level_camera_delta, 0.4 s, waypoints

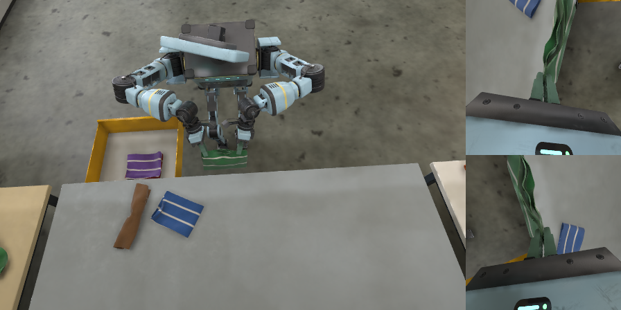R -172 1008 518, 26 85 -46, 2 -48 -88, 5. L -24 1012 526, -22 85 -47, -3 47 88, 4. Base. Camera 2000, -4 89 45, 100 5 0

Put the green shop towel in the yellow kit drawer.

R499500500499500500502 L500499501499500500498 B417456501
